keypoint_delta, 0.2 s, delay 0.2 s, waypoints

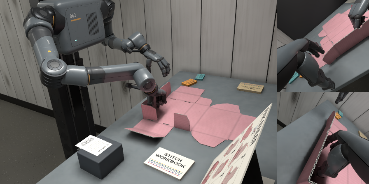R 35 603 1073, 1 100 1, 54 -1 84, 36, tips 17 10 124, 27 82 125, 6 44 75, -13 40 67. L 60 520 1311, 11 99 -10, -82 15 56, 83, tips 17 3 123, 28 -96 125, 6 -96 125, -17 -97 121. Base. Camera 627, -4 43 90, 100 8 0

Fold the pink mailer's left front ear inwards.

R501500500497501496501501504t500500500i500500500m500500500r500500500 L497502502503499496499500506t499499500i500499500m500500499r500500500 B500500501
